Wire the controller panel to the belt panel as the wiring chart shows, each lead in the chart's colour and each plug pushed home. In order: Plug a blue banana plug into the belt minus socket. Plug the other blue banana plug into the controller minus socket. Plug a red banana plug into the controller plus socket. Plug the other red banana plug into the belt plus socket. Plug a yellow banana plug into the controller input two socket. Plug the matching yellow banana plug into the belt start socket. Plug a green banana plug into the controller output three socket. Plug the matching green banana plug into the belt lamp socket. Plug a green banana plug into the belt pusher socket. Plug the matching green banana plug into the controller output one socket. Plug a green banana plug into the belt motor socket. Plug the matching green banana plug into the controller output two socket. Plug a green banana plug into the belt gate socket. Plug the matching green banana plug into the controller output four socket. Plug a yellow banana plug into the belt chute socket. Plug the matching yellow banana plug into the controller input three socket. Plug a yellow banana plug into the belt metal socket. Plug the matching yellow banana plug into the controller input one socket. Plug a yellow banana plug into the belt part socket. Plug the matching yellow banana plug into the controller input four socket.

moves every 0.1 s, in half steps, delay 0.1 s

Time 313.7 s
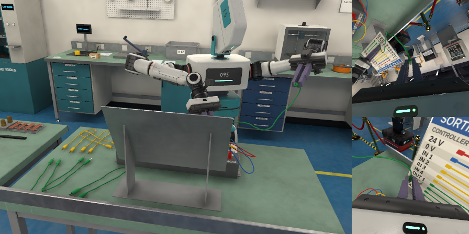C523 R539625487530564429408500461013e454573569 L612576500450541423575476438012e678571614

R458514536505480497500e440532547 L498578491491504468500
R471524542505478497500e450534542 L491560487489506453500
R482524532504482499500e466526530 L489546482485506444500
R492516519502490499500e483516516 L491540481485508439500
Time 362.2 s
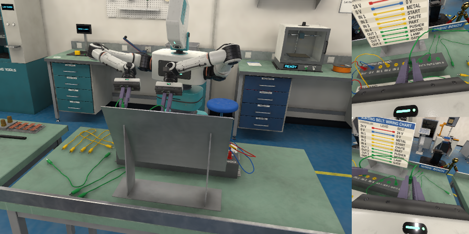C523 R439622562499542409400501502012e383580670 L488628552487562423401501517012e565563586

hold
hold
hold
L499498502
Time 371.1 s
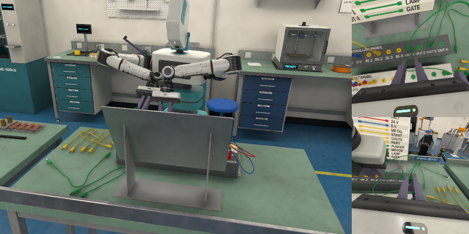C523 R459637567472543414405501532012e408583637 L488644550494592460401500516027e566573581

R526582512498522501500e606508452 L522408511509500498500
R514570508500514500500e575506472 L542418500
R507556504e550500486 L569440491
R502540501e527502493 L589462489500500500506
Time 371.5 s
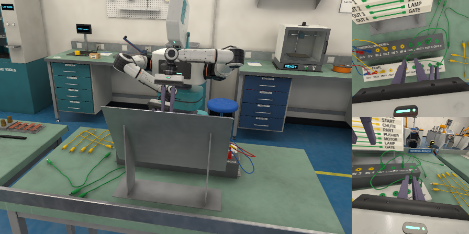C523 R465654570456542421413501549012e431586625 L493624554495595468401500517027e571566584

R500522500 L576478491500500500497
R500510500 L550488494
R500504500500500500500 L524496497
L509498498
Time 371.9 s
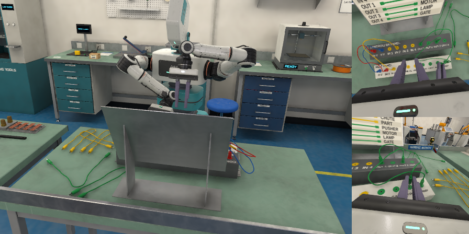C523 R465660570456543421413501549012e434586624 L508618552494595468401500517030e585566587

L502500499
hold
hold
hold
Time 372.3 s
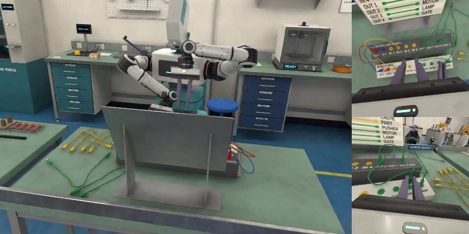C523 R465660570456542421413501549012e435587624 L510618552495595468401500517030e586566588

R498500501
R497502503
R498504501
R499506502
R500508500
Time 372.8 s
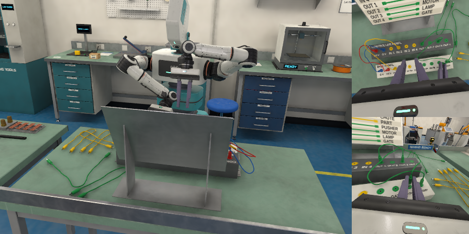C523 R465661570456542421413501549012e434587624 L510618552495595468401500517030e586566588

R500510500
R500512500
R500512500
R498512499
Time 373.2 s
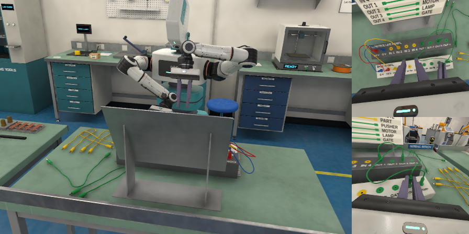C523 R465663570456542421413501549012e435588624 L510618552495595468401500517030e586566588

R498512499 L500500500
R498514499
R498514499
R498516499
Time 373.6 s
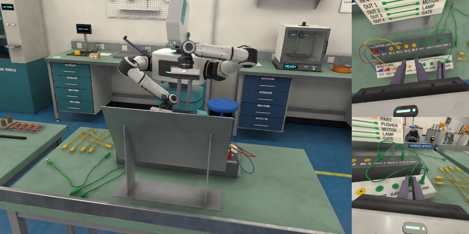C523 R465665570456542421413501549012e435590624 L510618552495595468401500517030e586566587

R498520499
R498522499
R498520499
R498524499
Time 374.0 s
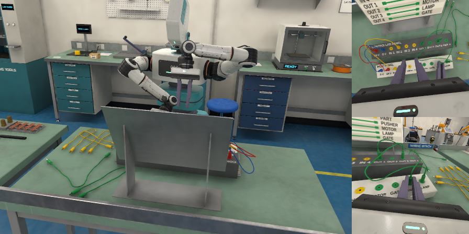C523 R465666570455541420413501549012e436592623 L510618552495595468401500517030e586566588

R498528499
R499502498502500499500
R498502499505500497500
R498502499505500497500
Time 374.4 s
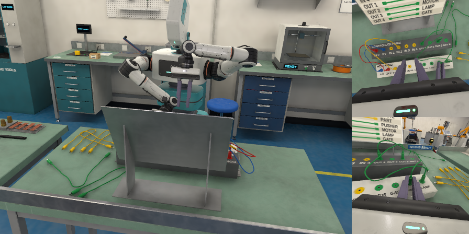C523 R465666570455539420413501549012e437592623 L510618552495595468401500517030e586566588

hold
hold
hold
R500502500502500499515
hold
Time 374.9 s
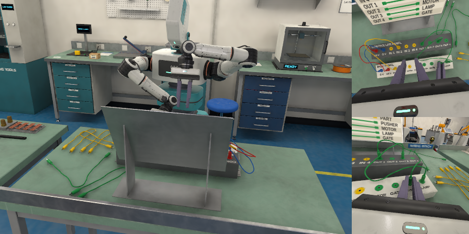C523 R465666570455541420413501549012e436592623 L510618552495595468401500517030e586566588

hold
hold
R501500502502500499500
R505496510507500496500
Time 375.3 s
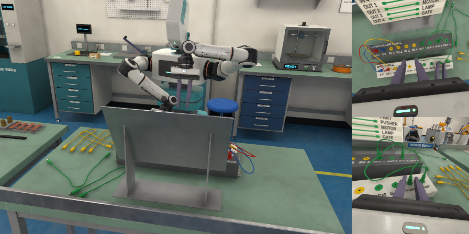C523 R465666570456542421413501549027e436592623 L510618552495595468401500517030e586566588

R510490522512500493500
R519484535522500488500
R528482548530500484500
R531480557535500479500
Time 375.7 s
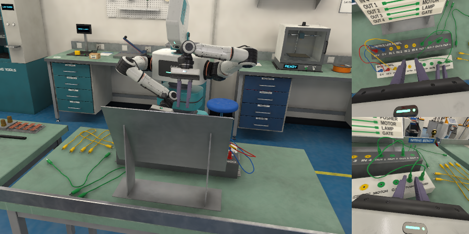C523 R467664575458552426413501549027e432588625 L510618552495595468401500517030e586566588

R534478562540500476500
R531470563544500478500
R522458559545496482506e460470524 L495500503500504500500
R498438543540490491500 L482498511501512502500
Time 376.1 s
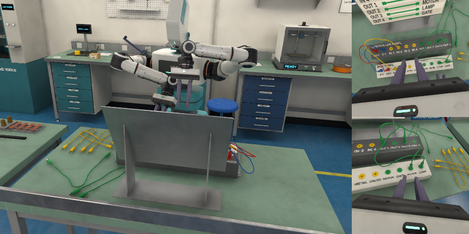C523 R475658590471580448413499549027e421582630 L510618552495595468401500517030e586566587

R471422527534488499500 L461498526500524506500
R447418518529484507496 L436496542500540513500
R428428512529480508500 L420494554502552515500
R409454511527480508500 L412492560499558516500
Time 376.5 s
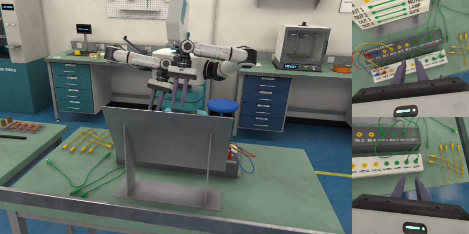C523 R467641596475591466408488537033e410574639 L499617559481594472408494539030e584568586

R395478511527480508507 L407492560496560520500
R385492510527480508500 L407492562494560521500e484514489
R380500511526478505500 L409492563491558522500e482512491
R380504513526478505500 L409490563486556525500e479520487
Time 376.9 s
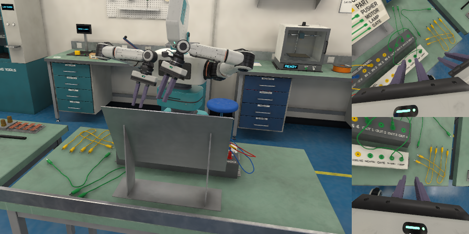C523 R444636598475595481404478519030e395576651 L479616572458589482436486576030e580571584

R381506513528478504500 L407488562484556527500e475526484
R384512512528478504500 L409488563481554528500
R388526511526478503500 L411488561479552529500
R390538512525478501500 L414488560479548529500
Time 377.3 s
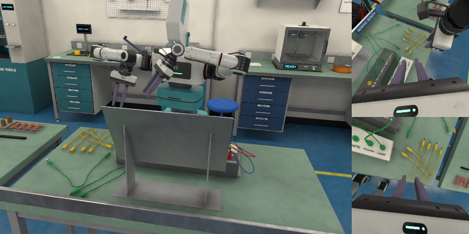C523 R421638600475597495403475500030e388580659 L461613584439579491470488595030e575575581

R393544510525478499500 L425490551480542525500
R393548510525478499500 L445492538486530521500
R393548510525478499500 L469494522492518514500
R394548513526478497500 L487498509
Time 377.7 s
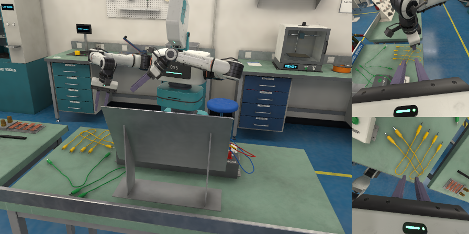C523 R397647602475596510405478479030e383586664 L445611595425566502502500600030e568581579

R392548512524478497500 L496500501499502502500
R393548510524478495500 L500500500
R393548508524478495500
R398546508523478494500
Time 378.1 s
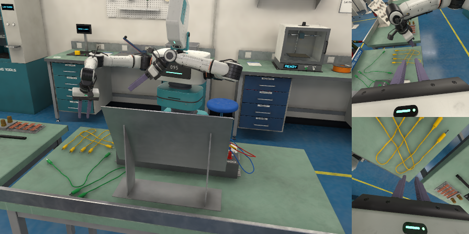C523 R371659605477594527409490459030e384593661 L443611596423564503506502600030e567582578

R410540507520480495500
R434528504515486498500
R460516501508490500500
R484506497
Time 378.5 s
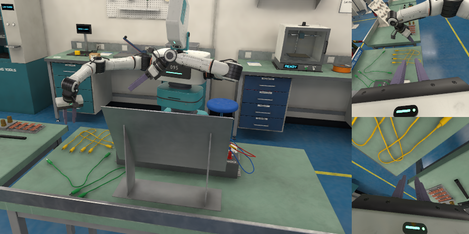C523 R354667607478590537414500448030e388597655 L443611596423564503506502600030e567582578

hold
hold
hold
R500500500500500500500
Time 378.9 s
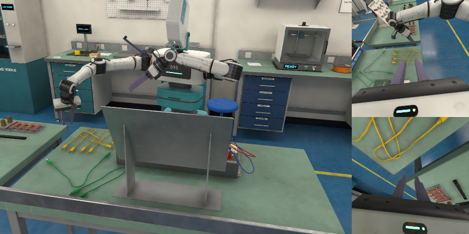C523 R352667607476590537416500446030e388597654 L443611596423564503506502600030e567582578

R500500500
B506500503
B518500511
B532501519
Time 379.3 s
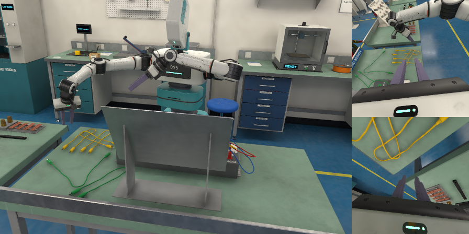C523 R352667606476590537416500446030e388597653 L443611596423564503505502600030e567582578

B545501526
R502502494 B554501532
B558502535
L501502498 B559502535
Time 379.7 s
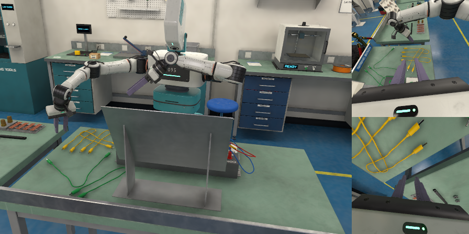C523 R353667572473590534421500439030e385598617 L444611570423564496497502600030e570582561

L502500499 B556502533
B549501529
R499498502 B538501523
B524501515
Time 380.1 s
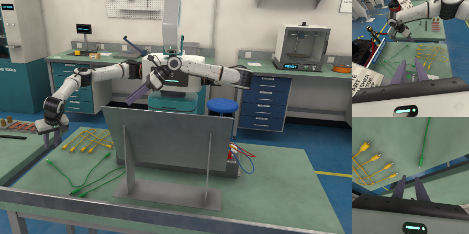C523 R357668538470590532426500432030e384598591 L448611543424564490488501599030e573582548

R498496506 L498498506 B510500506
hold
hold
hold
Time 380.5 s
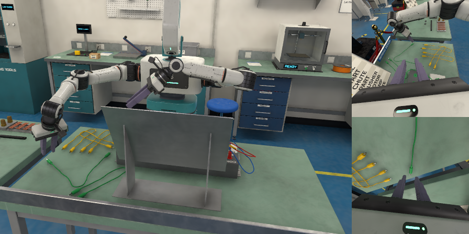C523 R358667528469590532428500430030e384597581 L449611536424564488485502599030e574582544

hold
hold
hold
R501504498500498500500
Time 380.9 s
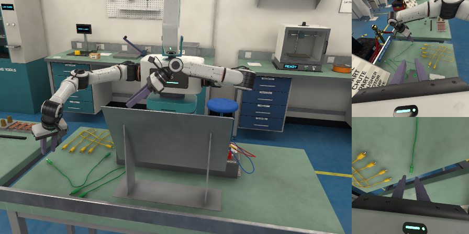C523 R358667529469590531428500430030e384597582 L449611537424564488485502599030e574582544

R504510495500496500500
R504512493500494500500 L501498498
R504510495500494500500 L501498498502500501500
R501506496
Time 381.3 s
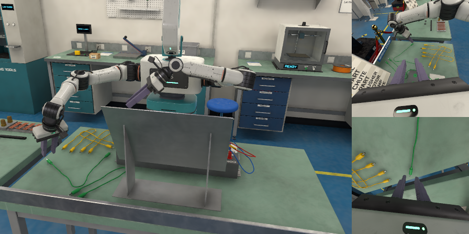C523 R359669527468590530431500428030e384598581 L449611536424564488485501599030e574582544

L500500500
hold
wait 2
R499510502
R499520502
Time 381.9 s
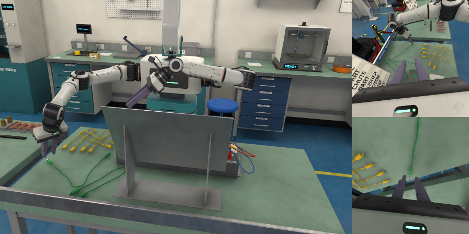C523 R359670527468590530431500427030e384599581 L449611536424564488485501599030e574582544

R499532502
R499540502
R499538502
R500532500
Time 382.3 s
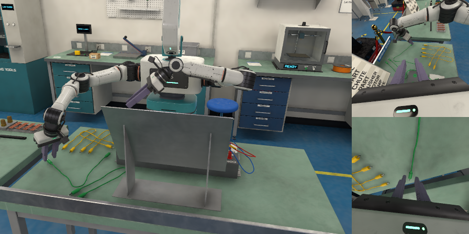C523 R359676528468590530431500427030e385601581 L449611536424564488485501599030e574582544

R501520498
R500510500
hold
R500502500500500500470
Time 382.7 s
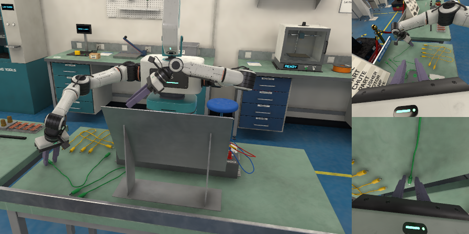C523 R359681528468590530431500427030e386604580 L449611536424564488485501599030e574582544

hold
R500500500
hold
hold
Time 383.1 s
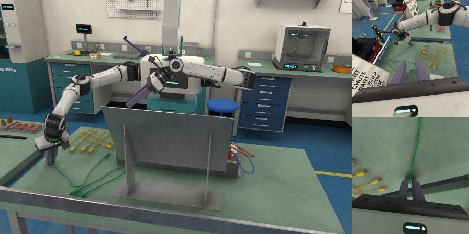C523 R359681528468590530431500427013e385604580 L449611536424564488485501599030e574582544

hold
R500498500
R500488500
R502472501
R506448502498498501500
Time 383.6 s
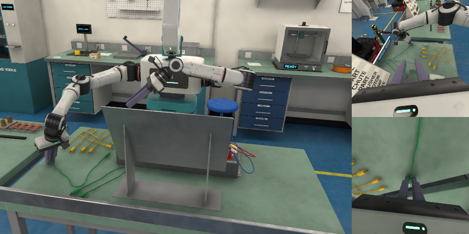C523 R359680528468590530431500427013e385603581 L449611536424564488485501599030e574582544

R512428501495496503500
R524412505488494507500
R535404508482492511500
R542400512478490512500
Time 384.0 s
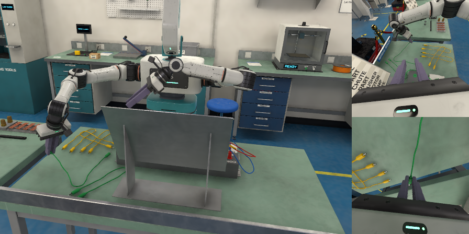C523 R362665528464590524434494425013e380595586 L449611536424564488485501599030e574582544

R549398512478490512500 L500500500500500500540
R550398513478490512500 L500500500500500500540
R552398513475488514500e490448535 L502498499501500498540
R555396512475488514500e500428535 L502498499501500498540
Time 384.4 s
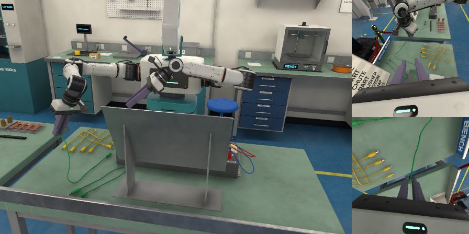C523 R372643531454589504442474423013e373586597 L449611536424564488485501599030e574582544

R556394514476490512500e509420532 L502498499500500500540
R557394512476488512500e520414533 L502500499500500500540
R557394512475488514500e524418532
R556394514477488514500e526426533
